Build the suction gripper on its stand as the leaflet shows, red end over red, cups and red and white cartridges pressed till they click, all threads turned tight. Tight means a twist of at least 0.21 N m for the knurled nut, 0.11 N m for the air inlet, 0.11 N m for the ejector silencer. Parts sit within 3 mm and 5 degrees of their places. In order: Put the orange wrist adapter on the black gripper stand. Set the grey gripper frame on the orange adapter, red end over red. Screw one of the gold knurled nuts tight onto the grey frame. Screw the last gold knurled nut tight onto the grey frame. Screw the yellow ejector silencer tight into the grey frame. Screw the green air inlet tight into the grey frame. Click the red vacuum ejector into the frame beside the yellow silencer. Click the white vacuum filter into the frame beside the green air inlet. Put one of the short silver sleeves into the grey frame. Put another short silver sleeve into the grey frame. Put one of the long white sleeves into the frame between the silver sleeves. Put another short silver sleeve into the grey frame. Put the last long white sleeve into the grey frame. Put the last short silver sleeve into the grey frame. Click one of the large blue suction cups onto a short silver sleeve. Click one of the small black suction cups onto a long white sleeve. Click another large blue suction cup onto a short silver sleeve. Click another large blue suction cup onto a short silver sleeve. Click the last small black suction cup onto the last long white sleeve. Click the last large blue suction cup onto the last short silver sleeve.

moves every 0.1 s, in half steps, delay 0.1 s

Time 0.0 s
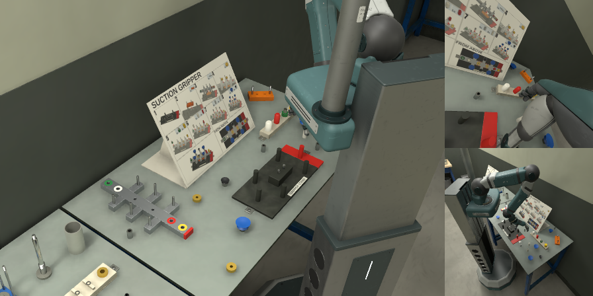C539 R575738587499600500469500595096t515488623i521606624m504606625e574608602

hold
R507494510500504500500
R517486525500510500500
R526478543500514500500
R533472560500518500500
R524468575500514500500
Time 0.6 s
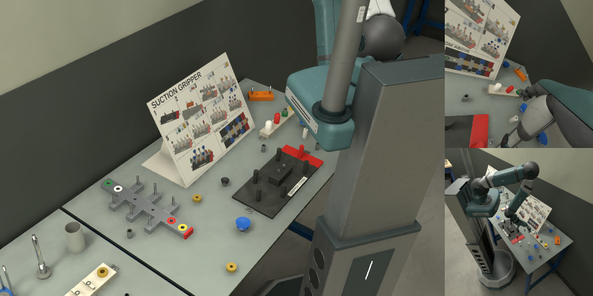C539 R579735594499600500477500597096t515488623i521606624m504606625e579603602

R508468588500508500500
R487470593500502500500
R466474593500494500500
R453478592500490500500
R450480591502490499500
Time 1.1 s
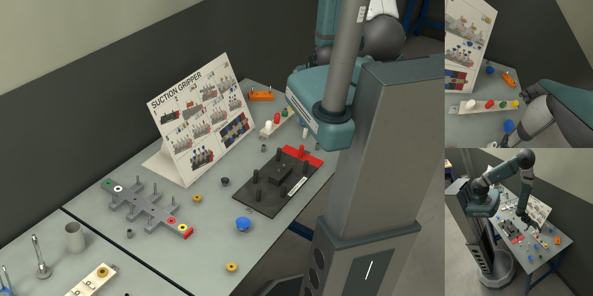C539 R576727618500600499480500598096t515488623i521606624m504606625e585587595

R449478589500492500500
R449478589500494500500
R448480588503494501500
R451484585503494501500
R458496571500496500500
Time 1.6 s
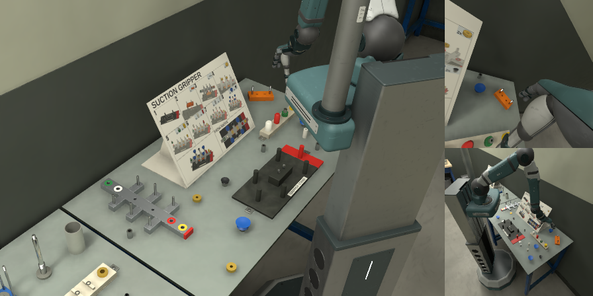C539 R562722643500600500473500596096t515488623i521606624m504606625e581585593

R469514554500496500500
R480524535
R491526516
R498520504
hold
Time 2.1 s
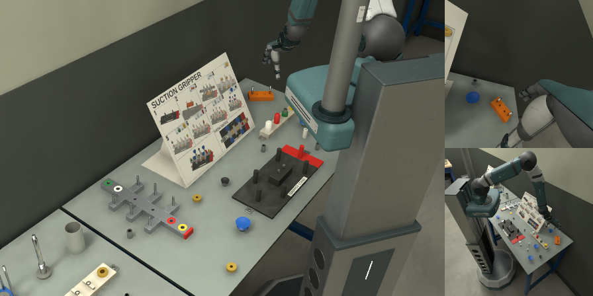C539 R556727654500600499471501596096t515488623i521606624m504606625e578591596

hold
hold
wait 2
Re501500497
R500498500e501500494
Re503502493
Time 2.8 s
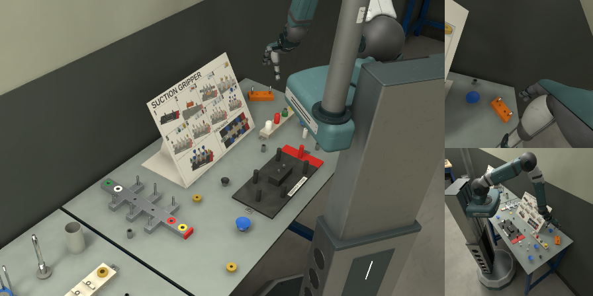C539 R556727654500600500471500596096t515488623i521606624m504606625e578593596

Re502502492
Re502502492
Re503504491
Re504504488
Re504504488
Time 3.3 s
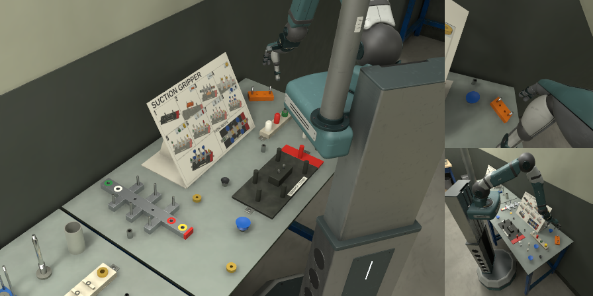C539 R556727654500600500471500596096t515488623i521606624m504606625e578593594

Re504506485
Re505506482
Re505508482
Re507508481
R500498500e506510479
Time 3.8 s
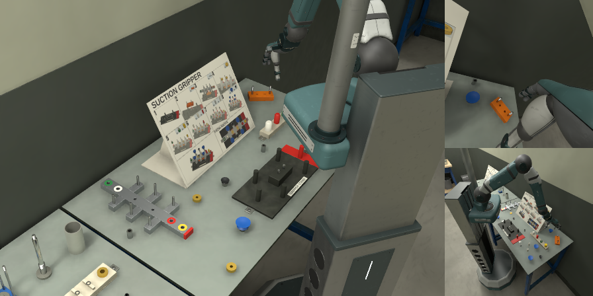C539 R556727654500600500471500596096t515488623i521606624m504606625e580595590

Re507510478
Re507512478
Re507514478
Re506514477
Re506516477
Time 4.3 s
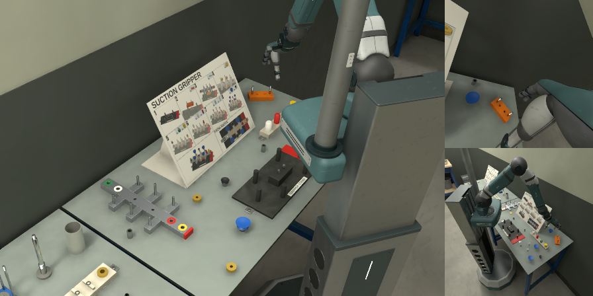C539 R556727654500600500471500596096t515488623i521606624m504606625e581598584

Re508516476
Re508516476
Re508518476
Re508520476
Re508520476
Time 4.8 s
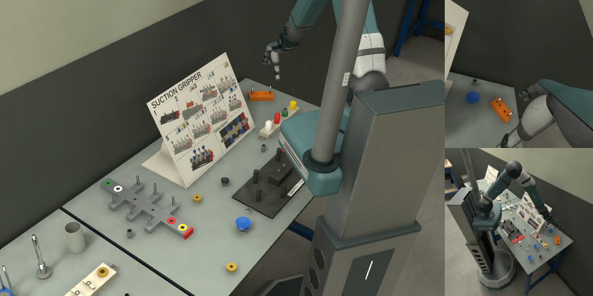C539 R556727654500600500471500596096t515488623i521606624m504606625e583603578

Re508520476
Re508522476
Re508524476
Re508524476
Re508524476
